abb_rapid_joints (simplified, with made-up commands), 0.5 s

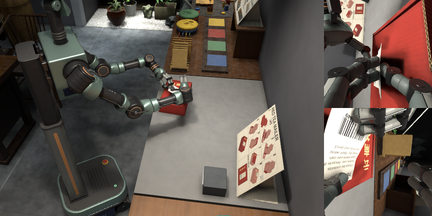R joints 38 4 52 69 -69 -82, 703 -78 948, 40 83 -38, 14 35 92, 91, tips 0 -54 145, 12 53 147, -12 54 146. L joints 32 -7 58 59 -74 -68, 635 -35 925, 22 -89 -40, -34 32 -89, 0, tips 0 9 146, 12 -4 145, -12 -3 144. Torso joints 750. Base. Camera -56 -1330 2054, 33 67 -67, 90 -45 -1
T_ROB_R: MoveAbsJ [38.1,3.7,52.3,68.7,-68.8,-81.9], v10, fine, tool0;
T_ROB_R: g_MoveTo 90.5;
T_ROB_R: Set_thumb [0.0,-54.4,145.3];
T_ROB_R: Set_index [11.5,52.6,146.5];
T_ROB_R: Set_middle [-11.5,53.8,146.2];
T_ROB_L: MoveAbsJ [32.3,-7.2,58.3,59.1,-74.0,-67.5], v10, fine, tool0;
T_ROB_L: g_MoveTo 0.0;
T_ROB_L: Set_thumb [0.0,9.1,146.3];
T_ROB_L: Set_index [11.5,-4.2,145.2];
T_ROB_L: Set_middle [-11.5,-3.1,144.5];
Set_torso [750.2];
Set_base [0.0,0.0,0.0];

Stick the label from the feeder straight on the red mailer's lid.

T_ROB_R: MoveAbsJ [38.8,3.8,47.8,70.1,-67.4,-85.7], v40, fine, tool0;
T_ROB_R: g_MoveTo 91.1;
T_ROB_R: Set_thumb [0.0,-54.5,146.0];
T_ROB_R: Set_index [11.5,53.0,146.5];
T_ROB_R: Set_middle [-11.5,53.5,146.2];
T_ROB_L: MoveAbsJ [34.5,-8.0,57.4,52.2,-77.0,-60.7], v60, fine, tool0;
T_ROB_L: g_MoveTo 0.2;
T_ROB_L: Set_thumb [0.0,0.3,142.7];
T_ROB_L: Set_index [11.5,2.8,142.3];
T_ROB_L: Set_middle [-11.5,5.5,139.8];
Set_base [-0.1,-0.1,0.0];
